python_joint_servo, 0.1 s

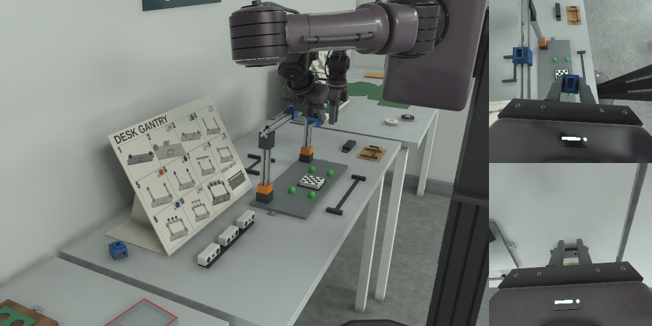R joints 93 79 -121 93 -62 -1 104, 399 -474 872, 0 0 -100, 0 -100 0, 24. L joints 89 53 -101 133 -45 5 70, 312 0 1025, -10 -63 -77, -99 16 0, 31. Torso joints 796. Base. Camera -75 1174 1399, 42 -82 -39, -89 -46 2
right.servo_j([1.628, 1.371, -2.114, 1.618, -1.082, -0.012, 1.808])
right.gripper.move(0.024)
left.servo_j([1.552, 0.924, -1.760, 2.326, -0.784, 0.095, 1.215])
left.gripper.move(0.031)
torso.move(0.796)
base.move(0.000, 0.000, 0.000)

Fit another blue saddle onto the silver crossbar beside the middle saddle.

left.servo_j([1.561, 0.754, -1.694, 2.253, -0.793, 0.047, 1.362])
left.gripper.move(0.000)
